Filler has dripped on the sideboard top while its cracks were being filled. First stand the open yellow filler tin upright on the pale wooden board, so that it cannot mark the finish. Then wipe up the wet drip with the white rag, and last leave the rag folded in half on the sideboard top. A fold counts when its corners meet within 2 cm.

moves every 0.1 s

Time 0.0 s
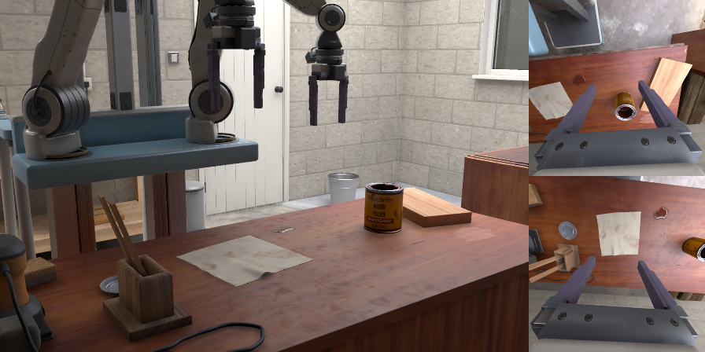C512 R487525509500600500583500556080e419451532 L539543595500600500583500555080e474446593

L500500500500500500462
L502502496
L505505490
L511512479
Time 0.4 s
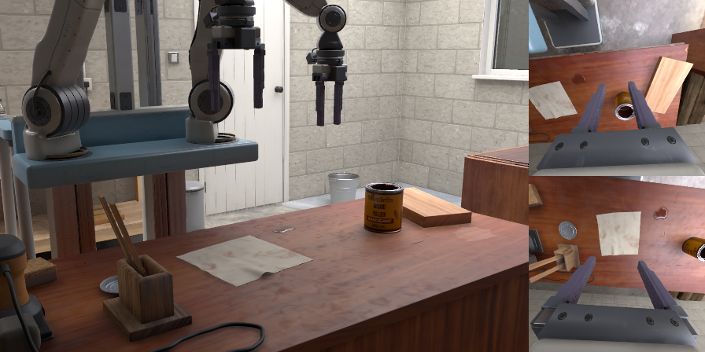C512 R487525509500600500583500556080e419451532 L540544594500600500583500555042e475446593

L518519466
L524525456
L527528448
L528530445
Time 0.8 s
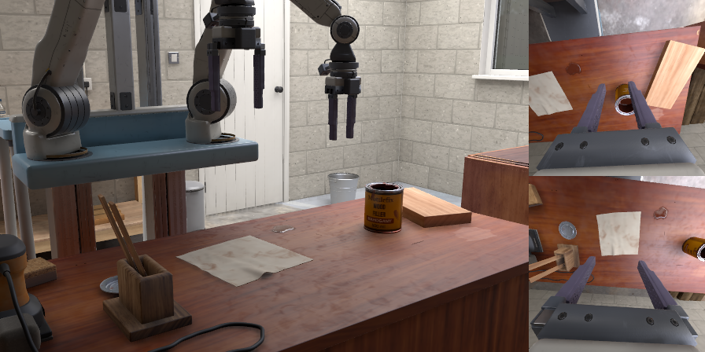C512 R488525509500600500583500556080e419451532 L547552580500600501583500555042e485447591

L529531444
L529531445
L528530447
L524525454
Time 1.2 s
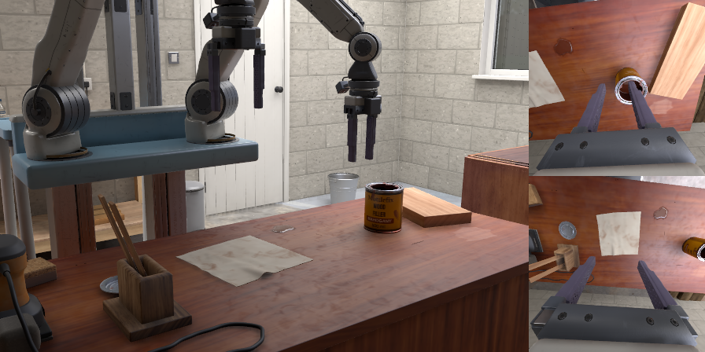C512 R488525509500600500583500556080e419451532 L556562563500600501583500555042e500453583

L519519464
L512512477
L506506488
hold
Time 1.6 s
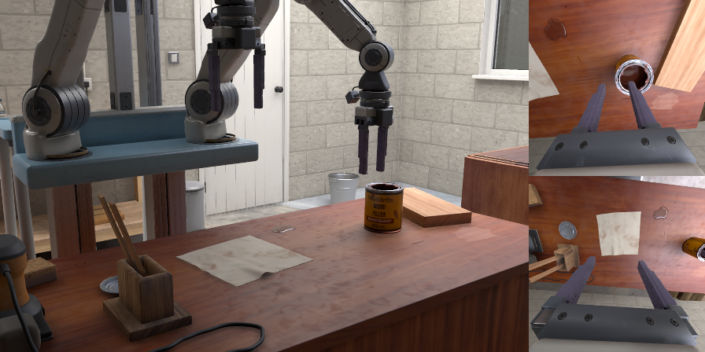C512 R488525509500600500583500556080e419451532 L560566555500600500583500555042e507457577

hold
hold
L500500500
L500501500
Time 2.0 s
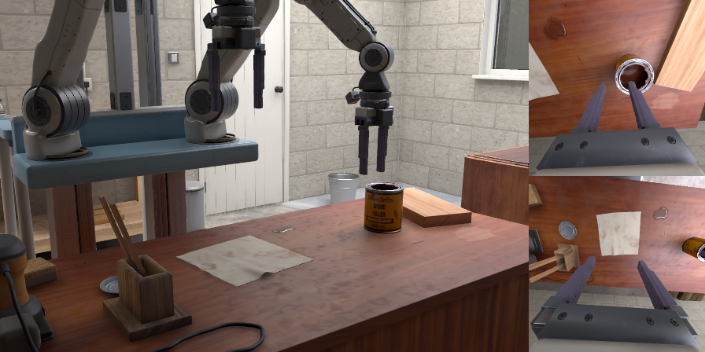C512 R487525509500600500583500556080e419451532 L560566555500600500583500555042e507457577

L501506500
L501512500
L501520500
L501526500
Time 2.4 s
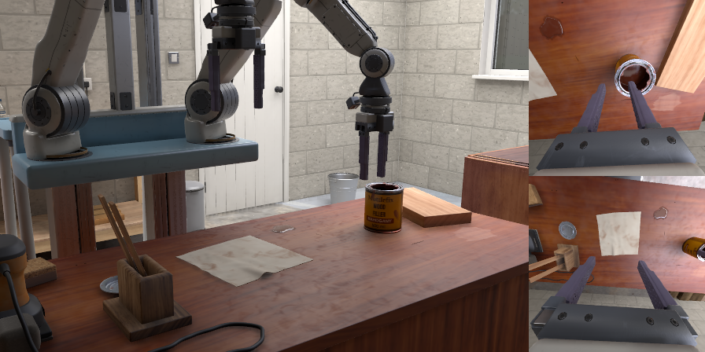C512 R488525509500600500583500556080e419451532 L561569555500600500583500555042e508458576

L500530500
L500531500
L500527500
L500521500
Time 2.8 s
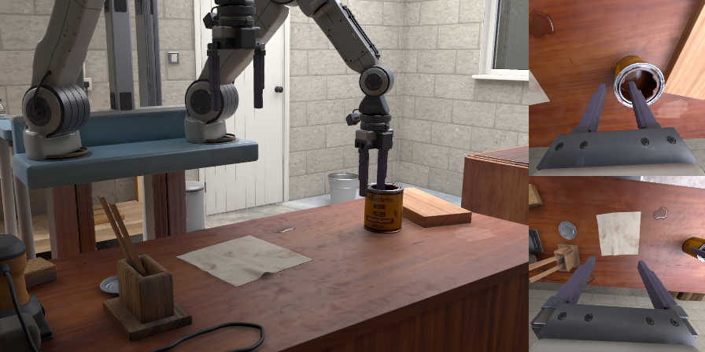C512 R488525509500600500583500556080e419451532 L561579555500600500583500555042e514462574

L500512500
hold
L500502500
hold
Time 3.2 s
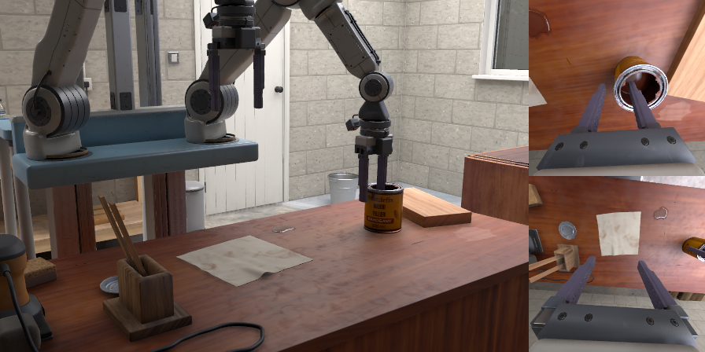C512 R487525509500600500583500556080e419451532 L561582555500600500583500555042e515463573

hold
L500500500500500500460
L500500500500500500460
L500500500500500500476
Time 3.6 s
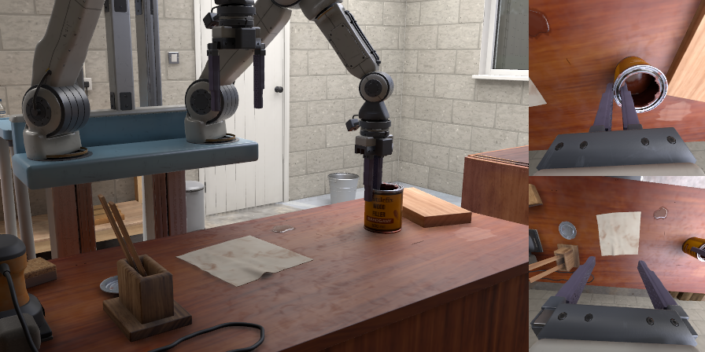C512 R488525509500600500583500556080e419451532 L561582555500600500583500555012e515464573

hold
hold
hold
L500493501
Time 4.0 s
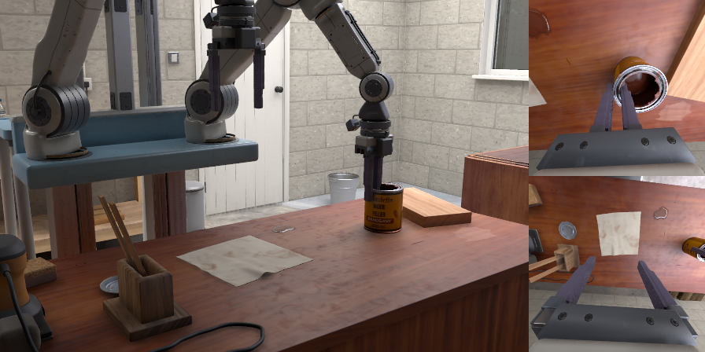C512 R488525509500600500583500556080e419451532 L561582555500600500583500555012e515464574

L502486503
L508474509
L515466517
L524464528
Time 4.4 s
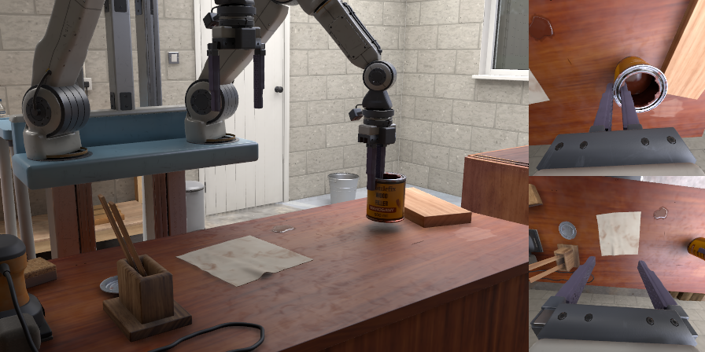C512 R488525509500600500583500556080e419451532 L562576557499600500583501556012e513461576

L532469537
L538479546
L542488550
L543495552
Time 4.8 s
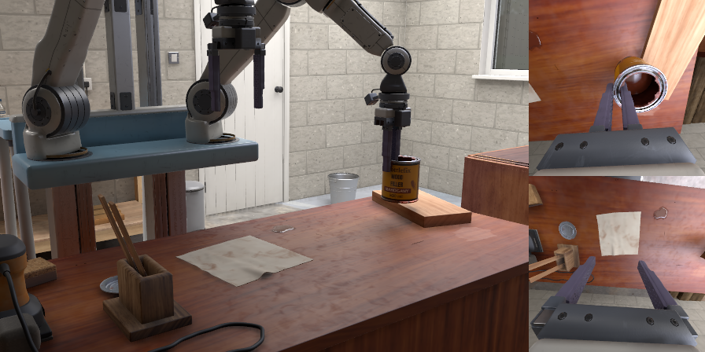C512 R488525509500600500583500556080e419451532 L574568570499600500583501555012e516462583

L542500551
L538504546
L532507539
L524507529
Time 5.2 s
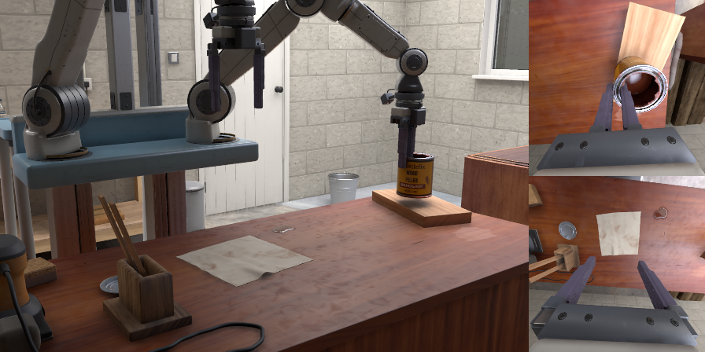C512 R488525509500600500583500556080e419451532 L587569586499600500583501555012e524468589

L516506519
L509503511
hold
hold
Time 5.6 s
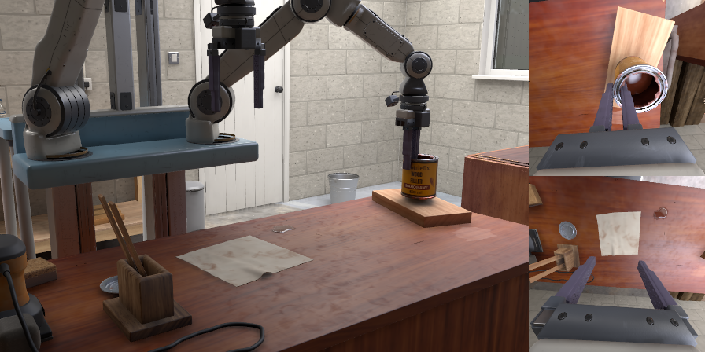C512 R488525509500600500583500556080e419451532 L591571590499600500583501555012e527471592

hold
hold
L500501500
L500503500
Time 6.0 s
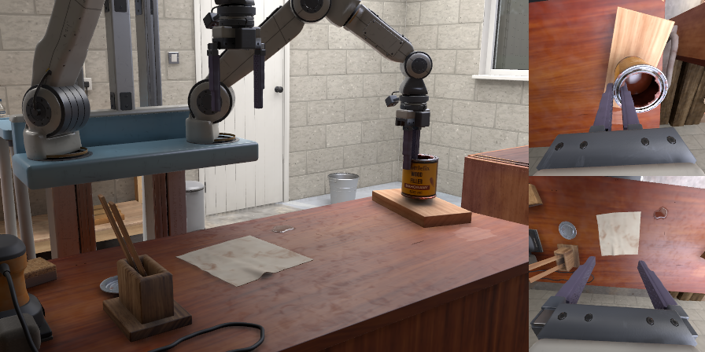C512 R488525509500600500583500556080e419451532 L591571590500600500583500555012e527471592

L500507500
L500509500
L500509500
L500507500
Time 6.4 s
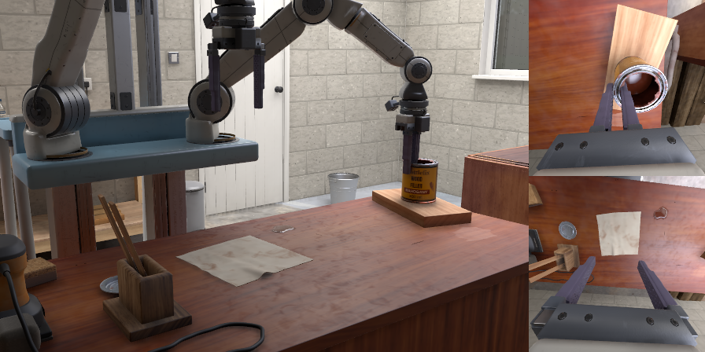C512 R488525509500600500583500556080e419451532 L591574590500600500583501555012e528472592

hold
hold
hold
L500501500500500500526
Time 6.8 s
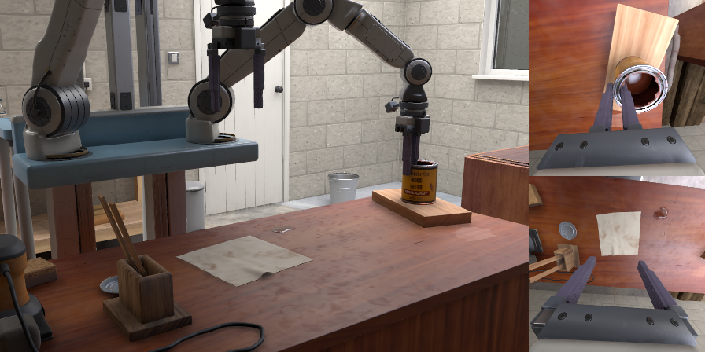C512 R488525509500600500583500556080e419451532 L591575590500600500583501555012e529472592

hold
hold
hold
hold
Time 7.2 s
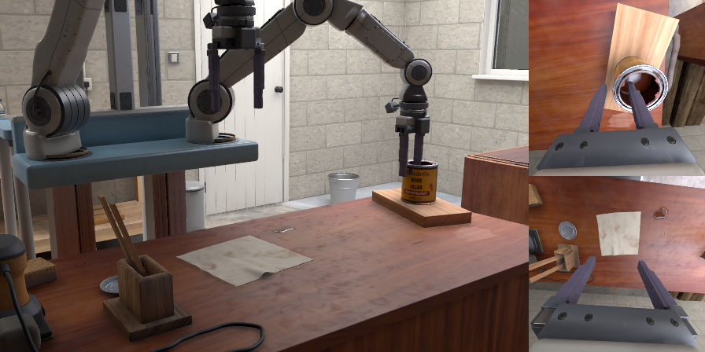C512 R487525509500600500583500556080e419451532 L591575590500600500583501555038e529473592

hold
R500498500 L500498500
R500493500e500493500 L500493500e499492500
R500484500e500485500 L500484500e499484500
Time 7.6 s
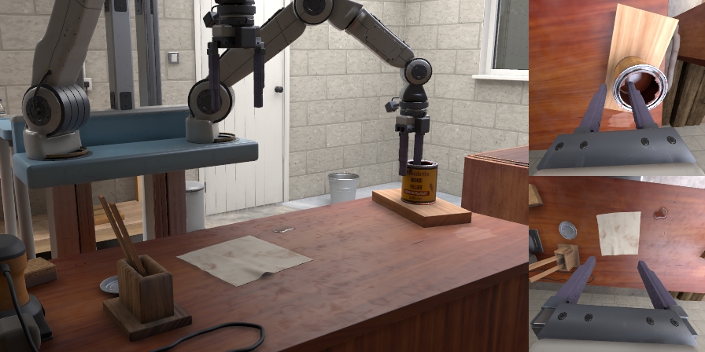C512 R488524509500600500583500556080e419451532 L591574590500600500583500555038e529472592

R500475500e500477500 L500475500e499475500
R499468500e499473500 L499468500e498470500
R500467500e499471500 L500467500e498469500
R500467500e499471500 L500467500e498469500
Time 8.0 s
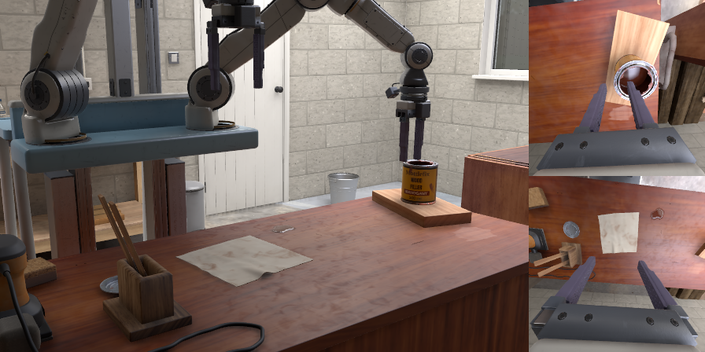C512 R487515509500600500583500556080e419443532 L591564590500600500583500555038e528464592

R500470500e500471500 L500470500e499471500
R500471500e500472500 L500471500e499471500
R500473500e500472500 L499473500e500472500
R500472500e500472500 L500472500e500472500
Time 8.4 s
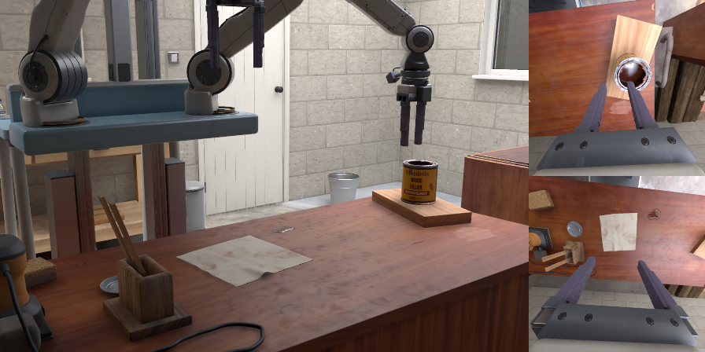C512 R488505509500600500583500556080e419434532 L591555590500600500583500555038e528455592

R500472500e500472500 L500473500e500472500
R500474500e500472500 L500474500e500472500
R500479500e501473500 L500479500e502475500
Re501481500
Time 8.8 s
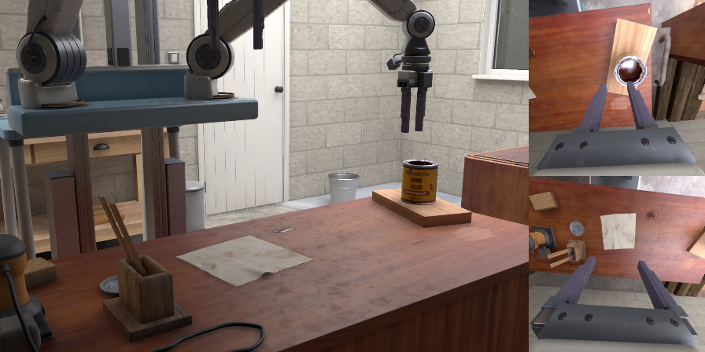C512 R488497509500600500583500556080e419425532 L591547590500600500583500555038e528446592

hold
hold
R500499500
hold
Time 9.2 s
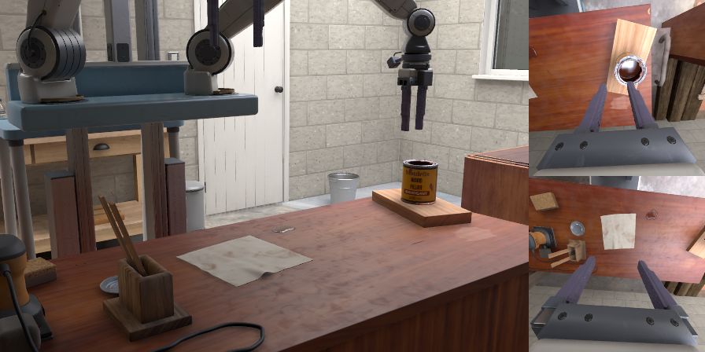C512 R488497509500600500583500556080e419422532 L591547590499600500583501555038e529444592

hold
hold
R498504500500497500460 L494502497500497499500
R496511500500494500460 L486505493500494500500
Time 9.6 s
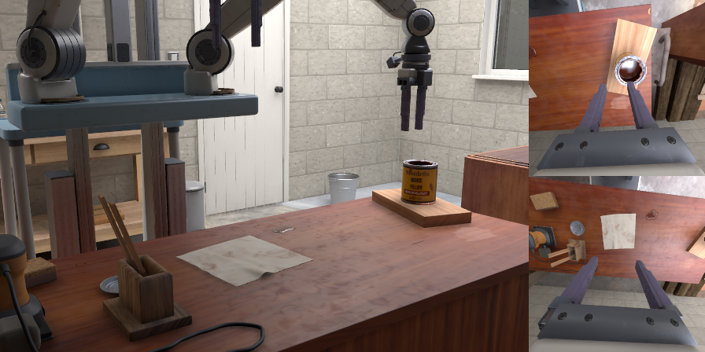C512 R487497509500600500582500557056e419422532 L590547590500600500582500557038e529444592

R493522500500488500465 L473511486500488500500
R490531501500483500500 L463516480500483500500
R488539501500479500500 L454520476500479500500
R487543501500477500500 L449522474500477500500
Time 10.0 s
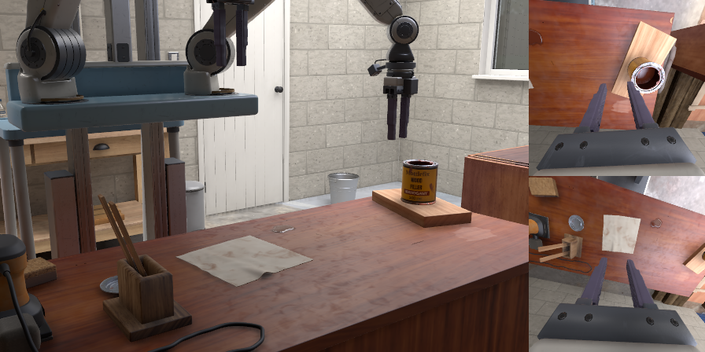C512 R484507509500600500571500571036e418422532 L579552583500600500571500571038e525440589

R486545501500476500500 L447522473500476500500
R486546501500476500500 L447523473500476500500
R486546501500475500500 L449522474500475500500
R486546500500475500500 L450521475500475500500
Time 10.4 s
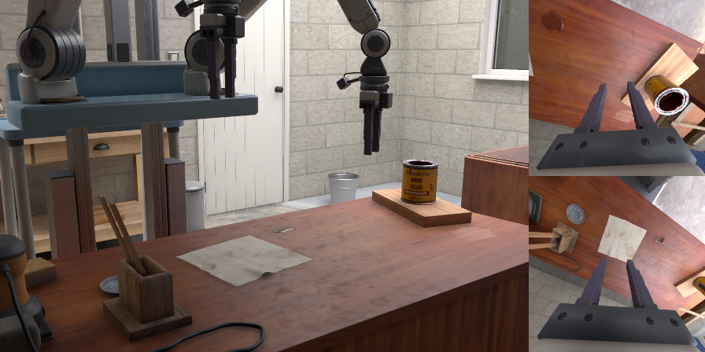C512 R480522509500600500549500587036e420423531 L562559575501600500549500587038e520436584

R486546500500475500500 L451521475500475501500
R486546500500476500500 L452520475500475501500
R486546501500476500500 L452521476499475501500
R486546501500476499500 L453520476499475500500
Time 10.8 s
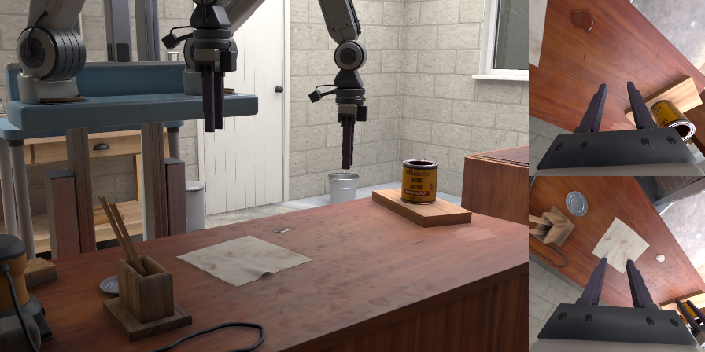C512 R476535509500600500527500596036e424425529 L548565568500600500527500596038e518435577

R486546501500475499500 L453521476500475500500
R486546501500475500500 L453520476500476500500
R486546501500475500500 L453521476500476500500
R486546501500476500500 L453520476499475500500
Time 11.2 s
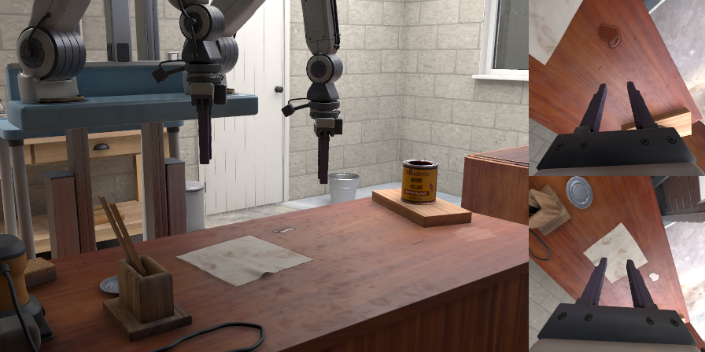C512 R472550510500600500500500600036e430428526 L533572561500600500500500600038e516437569

R486545501500476500500 L453520476499475500500
R486545500500476500500 L453520476500475500500
R486546501500475500500 L453520476500475500500
R486546501500475499500 L454520475500475500500
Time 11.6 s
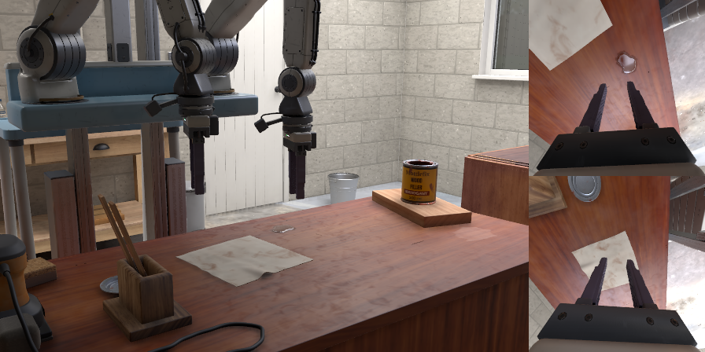C512 R467567510500600500469499595036e438435522 L516580552501600501470500595038e514442556

R486546501500475499500 L454520474499475501500
R486545501499476499500 L454520474499475501500
R486544500499476500500 L454520476499476501500
R487542501500478500500 L457518479500477500500
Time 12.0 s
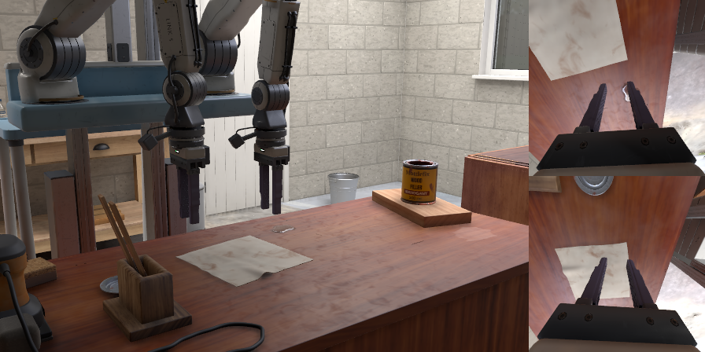C512 R462581510500600500445500584036e447444517 L501586544500600500445500584038e506448541

R490534501500482500500 L464515484500481500500
R493525501500486500500 L474511488500486500500
R496514500 L485507493
R498507500 L493503496499496501500
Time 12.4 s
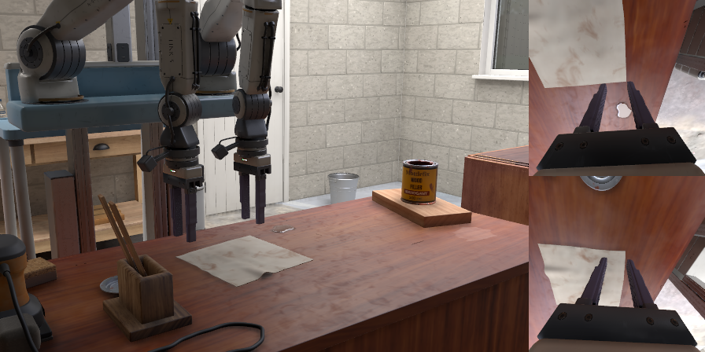C512 R460589511500600500433500574036e453452514 L493590540500600501433500575038e497453531

hold
hold
L500500500500500500500
hold
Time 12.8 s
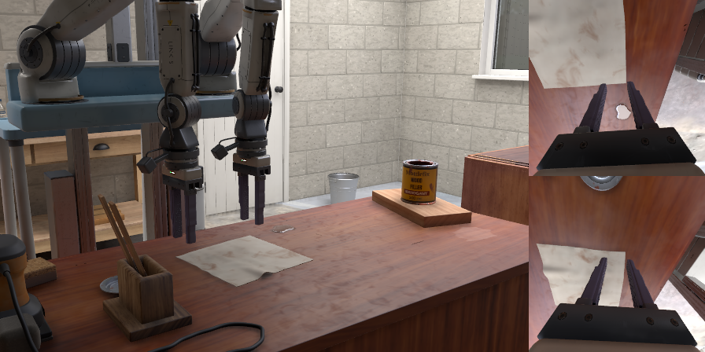C512 R460590510500600500433500574036e453453514 L493590540500600500433500574038e497453531

hold
hold
R500506500500500500486 L500506501500500500484
R500514501 L500514501
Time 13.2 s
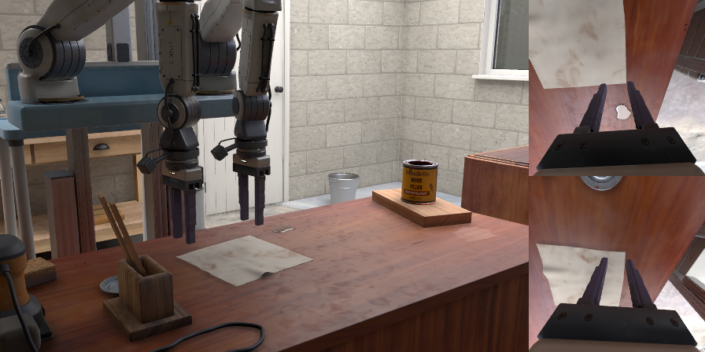C512 R460590511500600500433500574023e453453514 L493591540500600500433500574038e497454531

R500523501 L500523501
R501527501 L500527500
R500524501 L500524500
R501517500 L500517500
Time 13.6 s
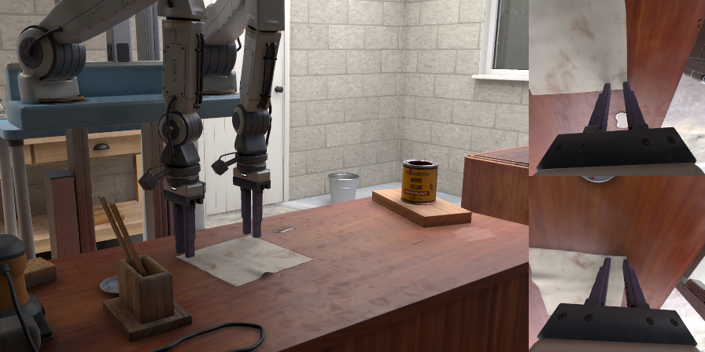C512 R460598511500600500433500574022e457461512 L493598540500600500433500574022e499462527

R500509500
R500504500 L500504500
hold
hold
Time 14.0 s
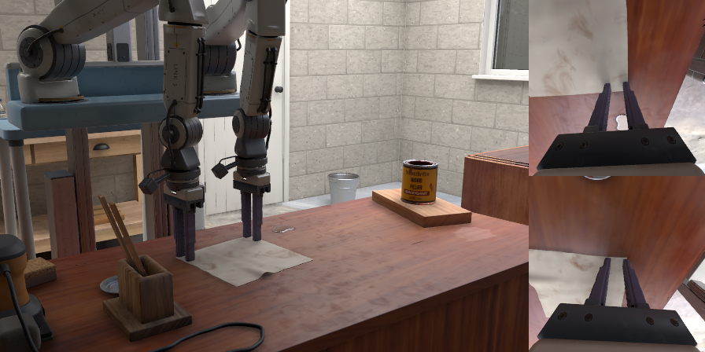C512 R460600511500600500433500574022e458463512 L493600540500600500433500574022e500464526

hold
hold
hold
R500502500 L500502500
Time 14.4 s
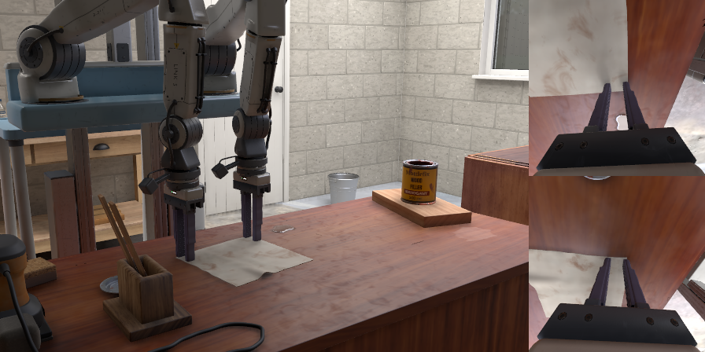C512 R460600511500600500433500574022e458463512 L493600540500600500433500574022e500464526

L500503500
R500503500
hold
hold
